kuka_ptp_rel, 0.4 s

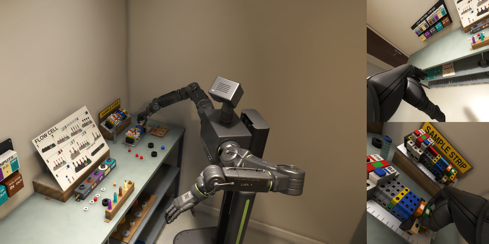R joints 62 95 -95 76 87 -22 22, 386 -676 65, 2 1 -100, 85 -53 1, 13, tips 12 22 104, 12 58 105, 6 37 53, -8 36 47, -18 34 43. L joints 51 121 -40 118 109 -58 8, 361 466 350, 0 0 -100, -100 0 0, 81, tips 13 10 103, 18 -89 104, 3 -90 105, -11 -90 102, -24 -88 86. Torso joints 730. Base. Camera 589 1232 1193, -22 -84 -49, -97 21 8

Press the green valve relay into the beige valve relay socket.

R: PTP_REL {A1 0.03, A2 0.43, A3 0.31, A4 0.54, A5 0.03, A6 -0.11, A7 -0.45}
R: GRIP(16.7)
R: SET_thumb({thumb_x -1.2, thumb_y -12.2, thumb_z 1.6})
R: SET_index({index_x -1.1, index_y 14.3, index_z 2.2})
R: SET_ring({ring_x 0.0, ring_y -1.9, ring_z 0.0})
L: PTP_REL {A1 0.21, A2 0.03, A3 -0.50, A4 -0.19, A5 0.13, A6 0.17, A7 -0.42}
